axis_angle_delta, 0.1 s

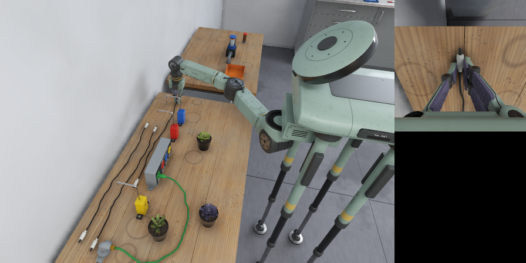R 786 -401 18, 0 0 -100, -100 1 0, 12. Base. Camera 395 866 975, 15 -72 -68, -97 -22 2

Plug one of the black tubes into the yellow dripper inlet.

position: -0.1 0.1 0.8; gripper: 0.0
base: 0.0 0.0 0.0
